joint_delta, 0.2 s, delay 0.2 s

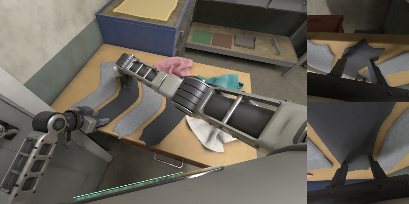R joints 50 -12 -47 35 7 -51 38, 630 21 819, 57 7 -82, -11 99 0, 52. L joints -4 24 -15 112 35 -67 -23, 404 152 819, 42 -40 -82, 69 72 0, 52. Torso joints 480. Base. Head -12 57. Camera 108 -14 1339, 53 -11 -84, -20 -98 0

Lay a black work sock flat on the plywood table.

R503494501477500516499500 L498499498491500509495500 B500500500 E501500
